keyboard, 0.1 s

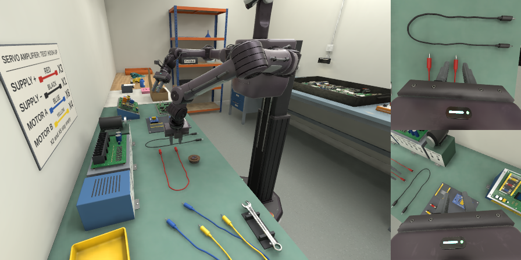R -252 279 1193, -41 74 -53, -79 0 61, 32. L -96 451 821, -11 92 38, 96 0 27, 32. Base. Camera 505, 0 43 91, 100 0 0

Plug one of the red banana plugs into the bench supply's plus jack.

L> d1 f5
